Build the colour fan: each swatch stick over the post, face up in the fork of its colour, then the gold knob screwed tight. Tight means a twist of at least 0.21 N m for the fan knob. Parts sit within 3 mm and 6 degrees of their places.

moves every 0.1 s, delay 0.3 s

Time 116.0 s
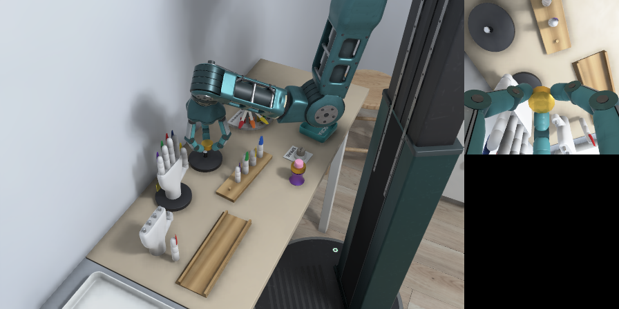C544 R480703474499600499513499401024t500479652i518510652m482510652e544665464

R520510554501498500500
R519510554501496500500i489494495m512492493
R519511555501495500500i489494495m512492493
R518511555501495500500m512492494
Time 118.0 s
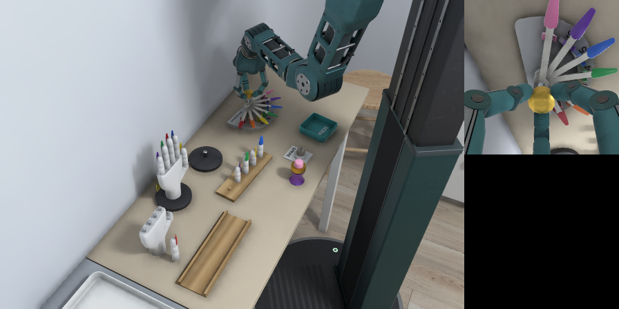C544 R507727558500600500530500405024t500480652i518510652m482510652e545663484

Rm512491494
Rm512491494
Rm512491494
R500501500m512491494
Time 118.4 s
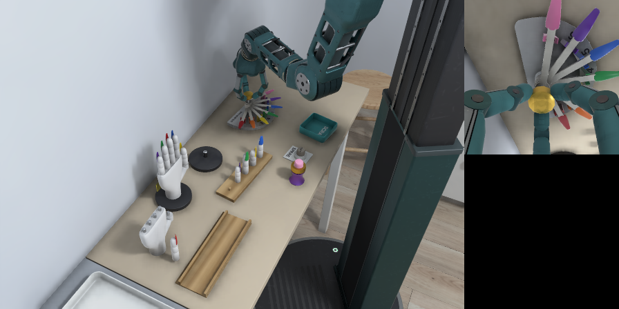C544 R507728558500600500530500405024t500480652i518510652m482510652e545663485

R500502500m512491494
R500503501i490494496m512491494
R500504501m512491494
R500504500m512491494
R500504500i489494495m511491494
R500503500i489494495m511491494
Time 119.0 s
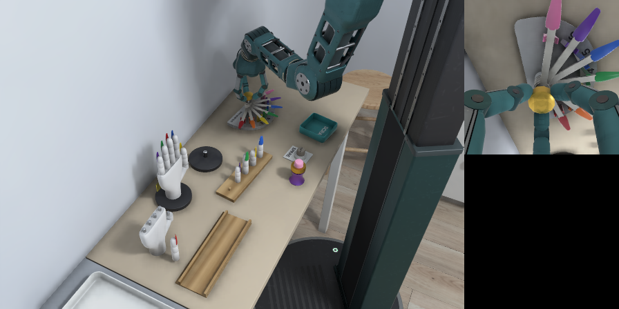C544 R507729558500600500530500405024t500480652i518510652m482510652e545663485

R500503500i489494495m511491494
Ri489494495m511491494
Ri489494495m512491494
Ri489494495m512491494
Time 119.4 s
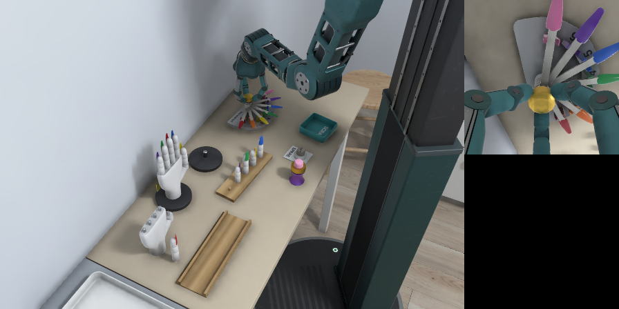C544 R507731558500600500530500405024t500480652i518510652m482510652e545663485

Ri489494495m512491494
Ri489494495m512491494
R500500500500507500500i489494495m512491494
R500500500500518500500i489494495m512491494
R500500500500531500500i489494495m512491494
R500501500500541500500i489494495m512491494
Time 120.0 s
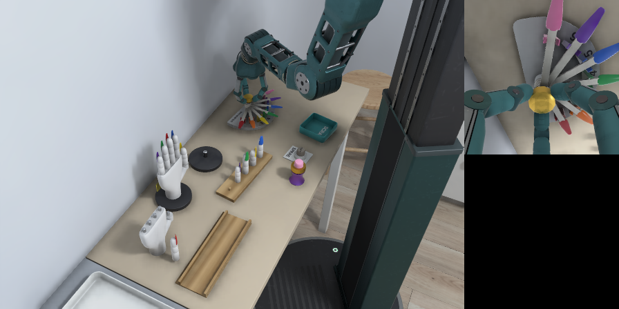C544 R507731558500600500530500405024t500480651i518510652m482510652e545663485

R500500500500547500500i489494495m512491494
R500500500500550500500i489494495m512491494
R500501500500550500500i489494495m512491494
R500500500500550500500i489495495m512491494
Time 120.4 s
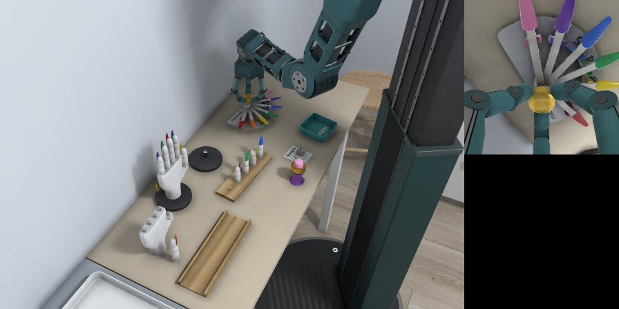C544 R507731558500600500492500400024t500480651i518510652m482510652e542662487

R500500500500545500500m512491494
R500500500499537500500m512491493
R500500500499525500500m512491493
R500500500500512500500i489495495m512491493
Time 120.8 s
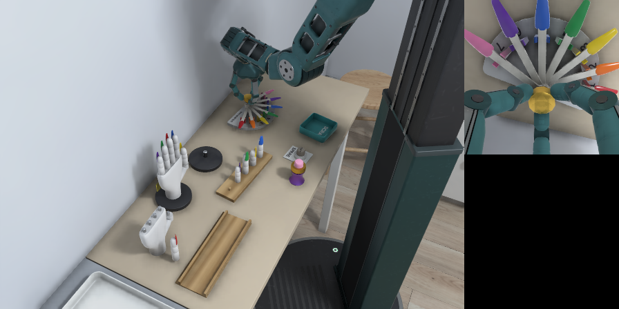C544 R508731558500600500430500429024t500480651i518510652m482510652e534658495

Ri489495495m512491494
R500500500500500500500i489495495m512491494
Ri489495495m512491494
Ri489495495m512491494
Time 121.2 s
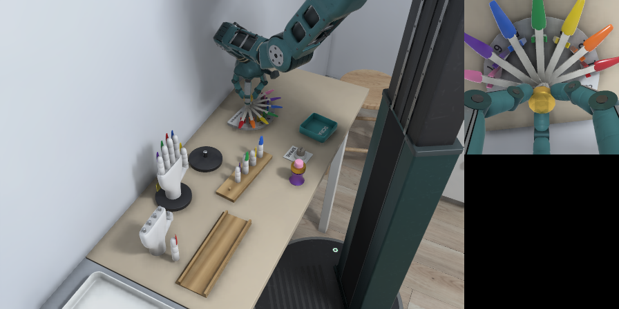C544 R508731558500600500408500460024t500480651i518510652m482510652e529653501

Rt500504498i494497497m506495497
Rt500499500i499500500m501500500
Ri501500500m499500500
Rt500499500i501501500m499501500
Rt500498500i502501500m498501500
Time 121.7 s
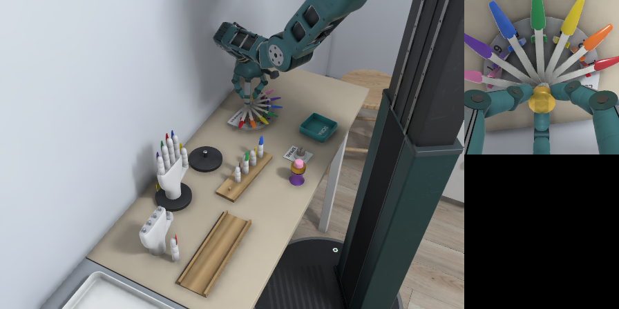C544 R507731558500600500408500460026t500479652i518511652m481511652e529653501

Rt500497500i502501500m498501500
Rt500494500i505503500m495503500
hold
Rt500497501
hold
R500500500499494502500
R501500501497482505500
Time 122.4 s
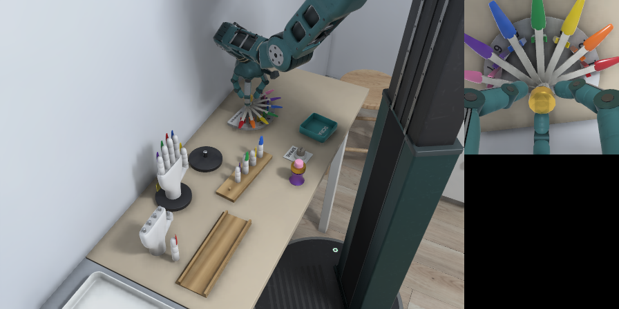C544 R508731558500600500408500460037t500473652i523513652m477513652e529653501

R501500501495468507500
R501499502493455508500
R500499502494448506500
R500499501497445503500
